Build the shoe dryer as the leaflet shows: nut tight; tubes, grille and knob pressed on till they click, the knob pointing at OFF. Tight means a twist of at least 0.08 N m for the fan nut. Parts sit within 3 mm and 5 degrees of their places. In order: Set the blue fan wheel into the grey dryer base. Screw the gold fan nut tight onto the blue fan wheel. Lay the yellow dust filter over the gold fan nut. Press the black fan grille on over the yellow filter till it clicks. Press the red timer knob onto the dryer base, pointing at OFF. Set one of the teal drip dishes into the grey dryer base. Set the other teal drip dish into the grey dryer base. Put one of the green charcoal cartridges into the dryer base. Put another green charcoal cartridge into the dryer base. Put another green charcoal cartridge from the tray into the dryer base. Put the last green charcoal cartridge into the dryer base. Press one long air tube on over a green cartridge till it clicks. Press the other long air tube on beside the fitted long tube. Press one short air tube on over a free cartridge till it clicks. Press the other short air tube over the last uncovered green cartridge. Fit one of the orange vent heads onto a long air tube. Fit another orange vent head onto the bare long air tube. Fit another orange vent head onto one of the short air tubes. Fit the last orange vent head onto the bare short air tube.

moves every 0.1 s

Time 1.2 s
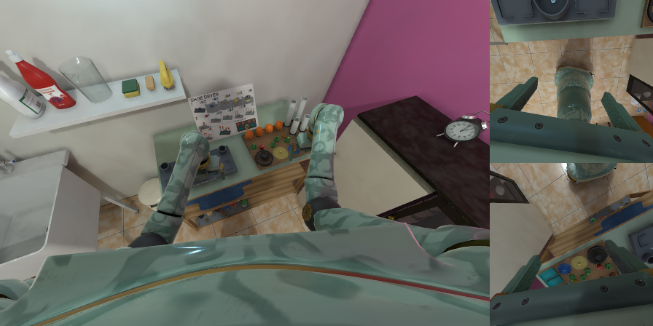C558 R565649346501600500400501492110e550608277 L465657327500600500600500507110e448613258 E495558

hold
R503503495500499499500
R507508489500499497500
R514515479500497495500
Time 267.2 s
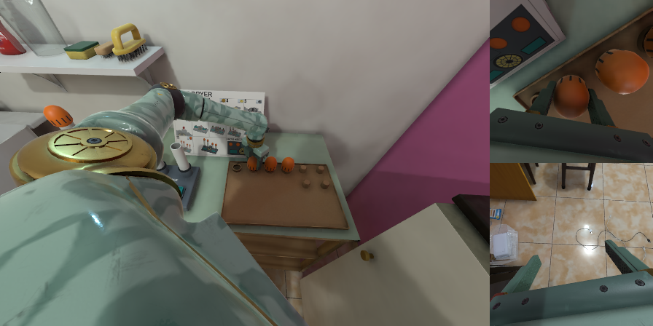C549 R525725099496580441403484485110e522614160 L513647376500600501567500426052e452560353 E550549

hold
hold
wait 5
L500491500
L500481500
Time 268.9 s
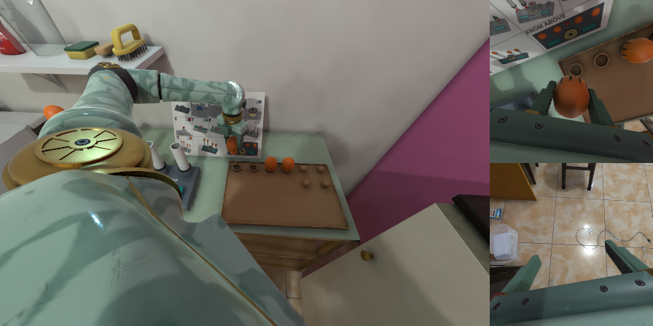C549 R525725099496580441403484485110e522614160 L489619378498600503580503440052e429547348 E550549

L452472505500489501500
L452473504500489502500
L452473503500489502500
L452473502501489502500
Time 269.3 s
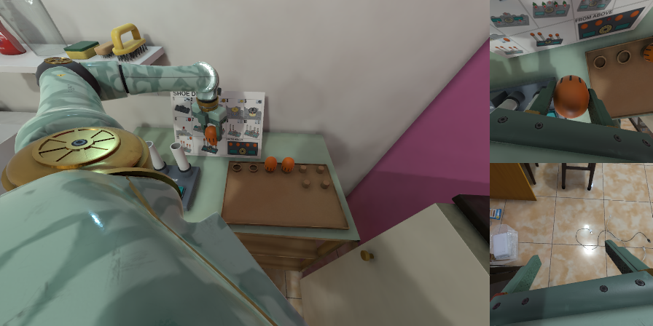C549 R525725099496580441403484485110e522614160 L469608379497600503588504453052e414542339 E550549

L451474501501488502500e471494473
L451475499500488502500
L451475499500488501500
L451475499500489502500
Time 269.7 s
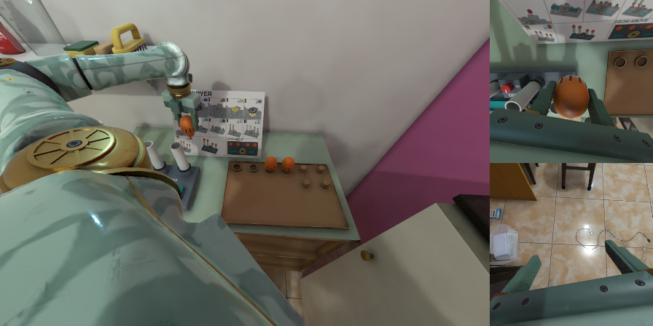C549 R525725099496580441403484485110e521614160 L449597379495600503595506469052e403539327 E550549

L450476497500489502500
L451477496500488502500e483495474
L451477496500488502500e485496475
L451478495500488502500e487494476
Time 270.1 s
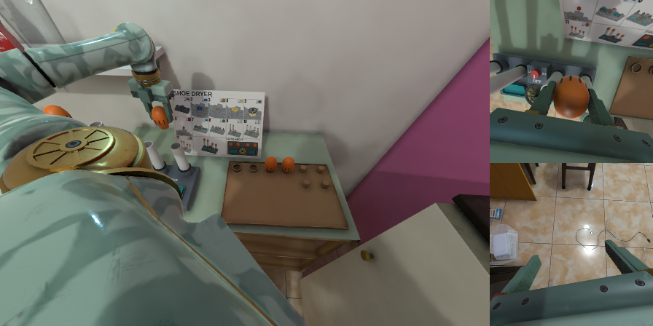C549 R525725099496580441403484485110e522614161 L428588377492600502599508485052e395537316 E550549

L450479493500488502500e489491476
L450479492500488502500e490491476
L450480491500488502500e492491478
L450480490500488502500e493491480
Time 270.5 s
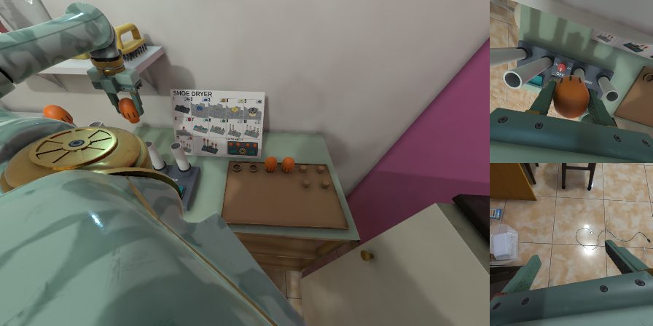C549 R525725099496580441403484485110e522614160 L407579373490600500599510503052e391533306 E550549

L450481489500488502500e495491483
L450482489500488502500e496492484
L452486489500488503500e497494487
L456490490500489502500e498496490
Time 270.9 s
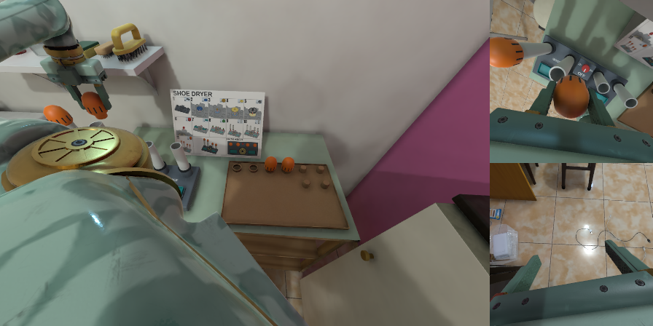C549 R525725099496580441403484485110e522614161 L387573369488599498597512520052e389530300 E550549

L468499492500492502500e498501494
L481506495500495501500
L492506498
L498502500
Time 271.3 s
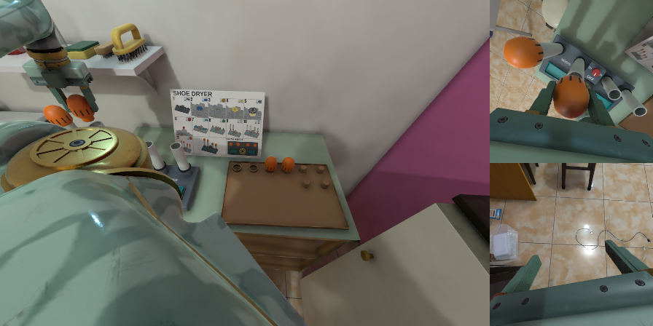C549 R525725099496580441403484485110e522614160 L379574367487599497596513526052e388531297 E550549

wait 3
L500500500
L501502501
L501504501
L501505501
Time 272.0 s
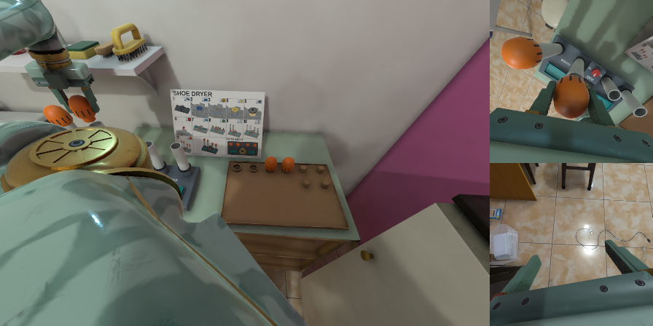C549 R525725099496580441403484485110e522614161 L380575367487599497596513526052e388532298 E550549

L500505501
L500505500
L500506500
L500506500
